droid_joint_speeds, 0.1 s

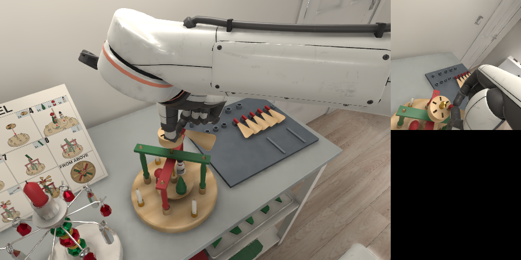R joints -41 7 88 -74 110 71, 541 221 267, 11 2 -99, 46 -89 3, 0, tips 25 54 155, 26 78 157, 9 64 90, -15 60 80, -31 59 72. Torso joints 395. Base. Camera 188 417 644, 61 -40 -68, -55 -84 1

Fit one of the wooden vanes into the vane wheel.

[0.01, 0.16, -0.15, -0.08, 0.22, -0.24, 1.00, 0.000, 0.000, 0.000, 0.000, 0.000, 0.000, 0.000, 0.000, 0.000, 0.000, 0.000, 0.000, 0.000, 0.000, 0.000, 0.000, 0.000, 0.000, 0.00]
